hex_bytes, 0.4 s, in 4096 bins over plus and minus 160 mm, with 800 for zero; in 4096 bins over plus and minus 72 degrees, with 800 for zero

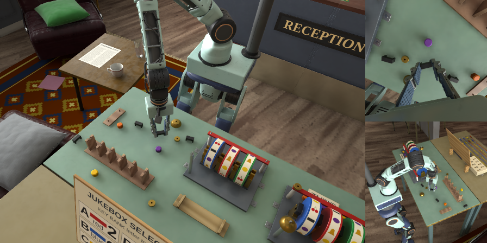R -53 807 629, 1 100 0, -96 1 -28, 33. Base. Camera 855, 4 76 65, 100 -5 0

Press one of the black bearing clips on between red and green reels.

9286FA43E8007F9795FFF800800800
